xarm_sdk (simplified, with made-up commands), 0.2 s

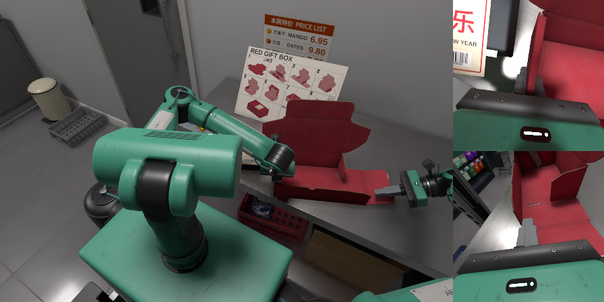R 624 -297 49, -37 84 -40, 91 41 -1, 0. L 545 33 24, 40 17 -90, 40 -92 0, 9. Base. Camera -64 -190 828, 56 40 -73, 54 -84 -5
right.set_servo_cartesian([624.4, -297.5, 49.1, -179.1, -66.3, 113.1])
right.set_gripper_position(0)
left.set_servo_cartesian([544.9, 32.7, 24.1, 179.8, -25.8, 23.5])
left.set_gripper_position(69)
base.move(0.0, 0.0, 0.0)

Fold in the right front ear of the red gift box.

right.set_servo_cartesian([587.6, -306.9, 48.4, -178.9, -64.3, 112.9])
left.set_servo_cartesian([545.4, 32.0, 21.8, 179.6, -26.7, 23.6])
left.set_gripper_position(52)
base.move(0.0, -0.1, 0.0)
